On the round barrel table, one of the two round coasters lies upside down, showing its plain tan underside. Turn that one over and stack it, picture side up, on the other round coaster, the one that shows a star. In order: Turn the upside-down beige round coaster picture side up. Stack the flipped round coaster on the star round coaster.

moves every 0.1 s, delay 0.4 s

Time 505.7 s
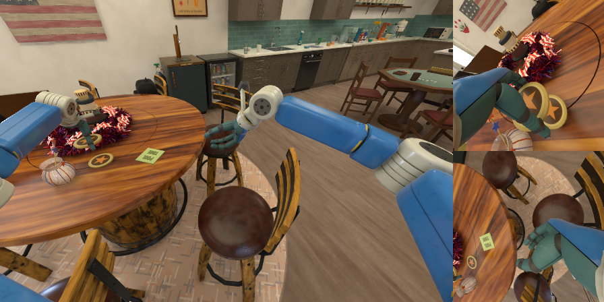C539 R488581367406534505534587536035t515522624i521572626m504572625e591559310 L357603397500600500561500421095t515514622i521404625m504404625e386560297 E503539

L500500503
R502501502
hold
L501500502
hold
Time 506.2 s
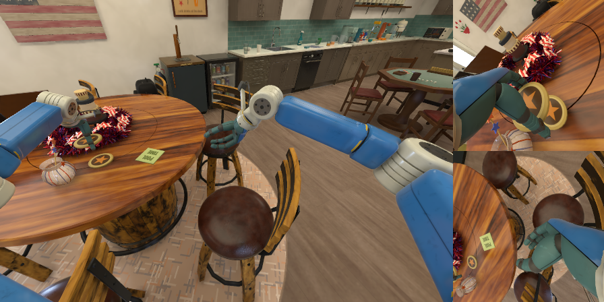C539 R488581367406534505534587536035t515522624i521572626m504572625e591559310 L358603397500600500561500421095t515514622i521404625m504404625e386560297 E503539

L500507502
L500516503
L500526505500500501500
L499533505
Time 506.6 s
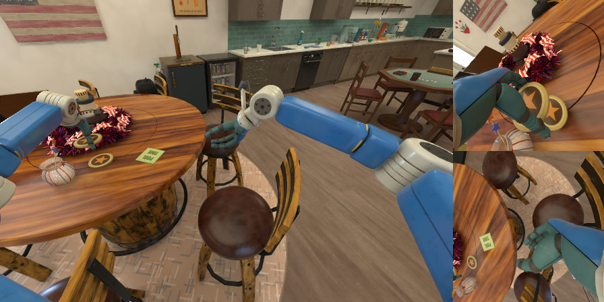C539 R488581367406534505534587536035t515522624i521572626m504572625e591559310 L358603397500600500561500421095t515514622i521404625m504404625e387560298 E503539

L499538505501500502500
L498536505
L499532504
L500523504
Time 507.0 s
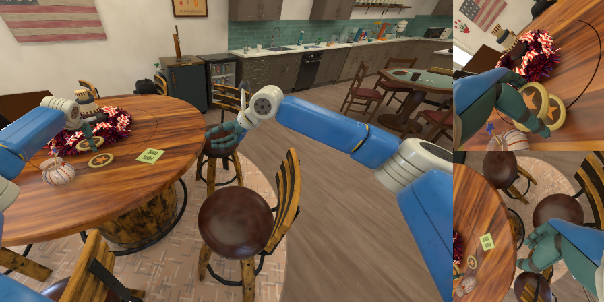C539 R488581367406534505534587536035t515522624i521572626m504572625e591559310 L357608398499600500561500421095t515514622i521404625m504404625e387563298 E503539

L501517503
L500513502
L500509502
hold
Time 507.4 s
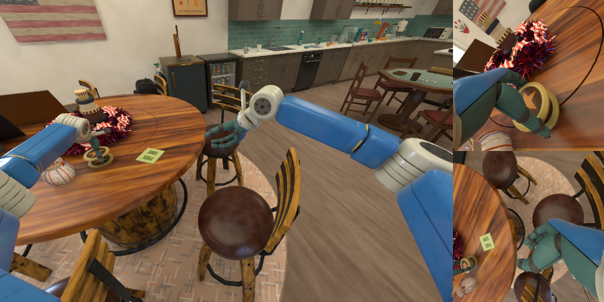C539 R488581367406534505534587536035t515522624i521572626m504572625e591559310 L357623398498600501561502421095t515514622i521404625m504404625e390569299 E503539

hold
hold
hold
hold
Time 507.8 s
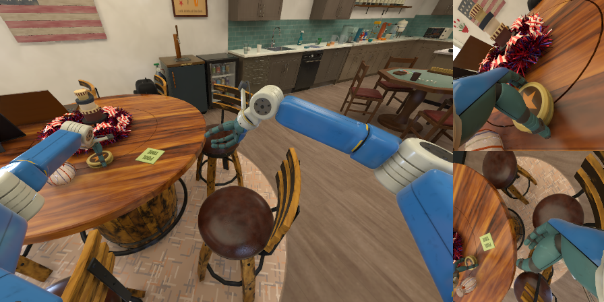C539 R488581367406534505534587536035t515522624i521572626m504572625e591559310 L357628398498600501561502421095t515514622i521404625m504404625e391572300 E503539

L499503503
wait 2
L500502503t500491503i500507501
L500501503t500496501i500503500m500501500
Lt500501500i500499500m500499500
Lt500502499i500497500m500497500
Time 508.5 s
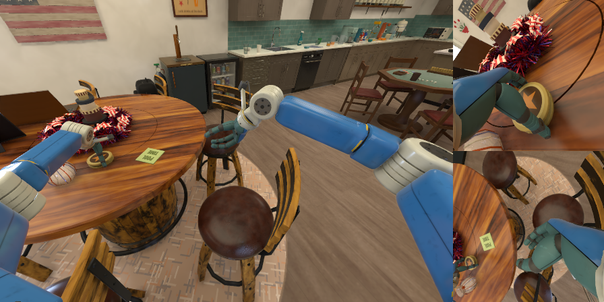C539 R488581367406534505534587536035t515522624i521572626m504572625e591559310 L357629399498600501561502421095t515514622i521405625m504404625e392572300 E503539

L500500502t500503498i500496500m500496500
L500498502t500509495i500485497m500485498
L500491502t499506496i500488497
L500484503t500501499m500491498
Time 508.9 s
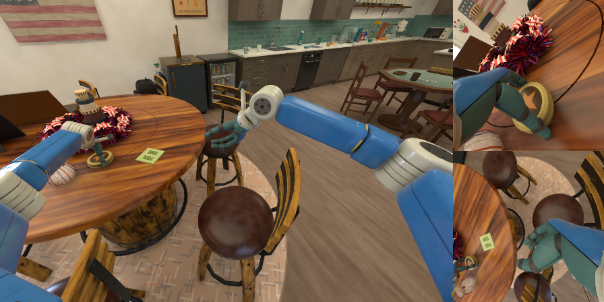C539 R488581367406534505534587536035t515522624i521572626m504572625e591559310 L357629399498600501561502421096t516516621i521403625m504403625e392572300 E503539

L502473500t500494503i500500499m500499499
L504464496
L509460485
L515461475t500499500
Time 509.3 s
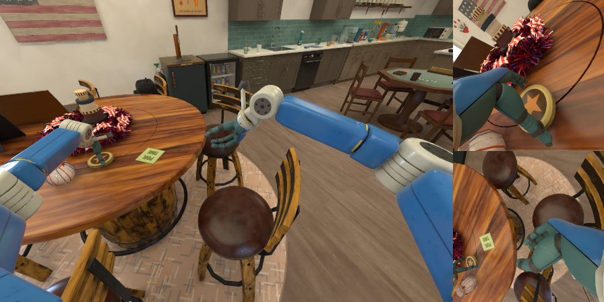C539 R488581367406534505534587536035t515522624i521572626m504572625e591559310 L357626399498600501561502421096t515523617i521390622m504389623e391571300 E503539

L519463468e467474457
L522466465e471471457
L522470466
L520475470
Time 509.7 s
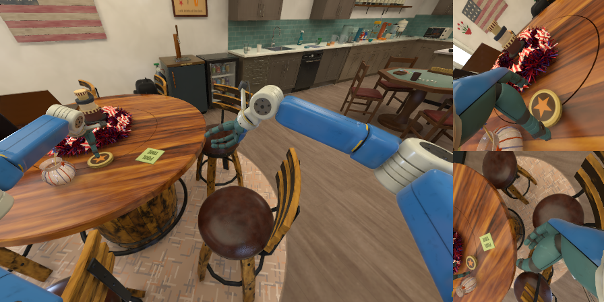C539 R488581367406534505534587536035t515522624i521572626m504572625e591559310 L359610394497600501561503421096t515517621i521393624m504390623e385565294 E503539

L516480476
L512486483
L507493492
R501502502
